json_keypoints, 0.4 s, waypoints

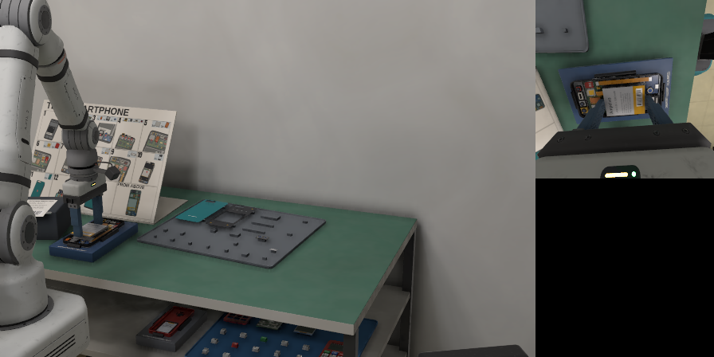R 456 108 851, 0 0 -100, -100 -3 0, 71. Base. Camera -952 -996 1539, 87 39 -31, 41 -91 -1
{"arm": {"points": [455.7, 107.6, 971.2, 501.6, 108.9, 851.2, 410.2, 106.3, 851.1]}, "base": [0.0, 0.0, 0.000]}

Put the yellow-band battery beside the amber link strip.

{"arm": {"points": [455.4, 107.8, 966.1, 500.0, 108.9, 846.1, 411.2, 106.5, 846.0]}, "base": [0.1, 0.0, 0.000]}
